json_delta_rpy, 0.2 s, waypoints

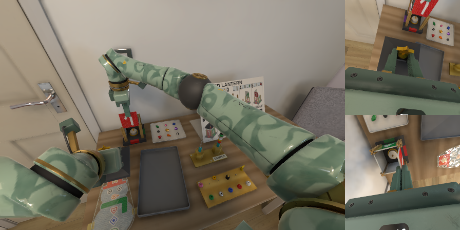R 654 -118 182, 0 0 -100, -96 28 0, 1. L 461 -4 199, 67 -20 -71, -29 -96 0, 24. Base. Head -32 38. Camera 176 -46 520, 67 -42 -62, -53 -85 0

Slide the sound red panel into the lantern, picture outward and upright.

{"right": {"position": {"x": -0.1, "y": 0.5, "z": -44.3}, "rotation": {"roll": 0.0, "pitch": 0.0, "yaw": 0.1}, "grip": 0.00}, "left": {"position": {"x": 0.1, "y": 0.3, "z": 0.1}, "grip": 0.00}}
